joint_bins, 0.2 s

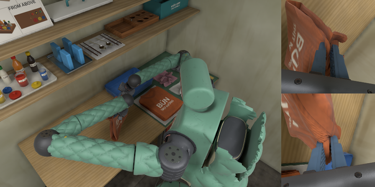R joints 61 60 -71 136 48 -78 -31, 638 -204 345, 51 14 -85, 82 22 53, 11. L joints 94 24 -106 131 56 -94 35, 586 -24 345, 50 12 -85, 83 22 52, 9. Torso joints 871. Base. Camera 3 666 1440, 33 -62 -71, -88 -48 0

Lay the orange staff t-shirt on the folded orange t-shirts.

128 128 128 128 128 128 128 16 128 128 128 128 128 128 128 13 128 98 103 104
